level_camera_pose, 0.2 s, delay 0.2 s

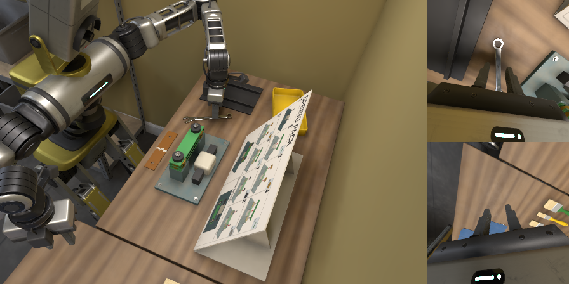R -304 656 262, 0 100 0, 98 0 22, 32. L 29 786 778, 0 100 0, -13 0 -99, 34. Base. Camera 823, 2 78 63, 100 -2 0
R424664316500600500598500522032 L507697445500600500487500401034 B500500500

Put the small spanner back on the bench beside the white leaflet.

L512694445512599488432499426034
